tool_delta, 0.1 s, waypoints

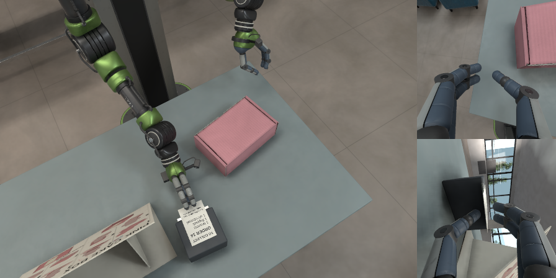R -97 928 287, 40 0 -92, 0 -100 0, 21, tips 0 -19 146, 12 19 146, -12 19 146. L 141 863 758, 45 84 -31, -79 22 -57, 20, tips 0 19 146, 12 -17 146, -12 -18 146. Base. Camera 1004, -4 87 48, 100 4 0

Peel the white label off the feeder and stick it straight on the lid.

R500501500501500500489t500507500i500495500m500495500 L500501499500500500501t500500500i500500500m500500500 B500501500
